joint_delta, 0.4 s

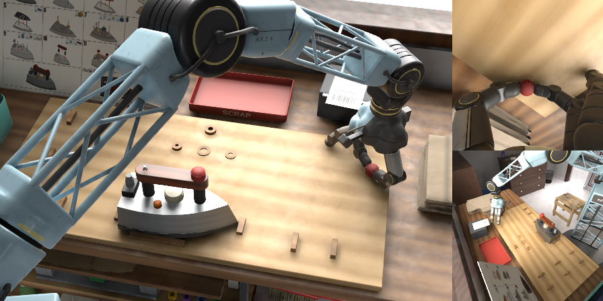R joints 43 66 -22 63 26 55 -91, 577 -693 21, 3 1 -100, 92 40 3, 21, tips 0 -25 157, 30 111 167, 0 20 160, -30 108 169. Torso joints 520. Base. Camera -401 -324 1088, 71 -5 -71, -8 -100 -2

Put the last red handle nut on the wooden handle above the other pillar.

R491492483502505511497485t500504499i500489507m500493497r500490506 B500500500
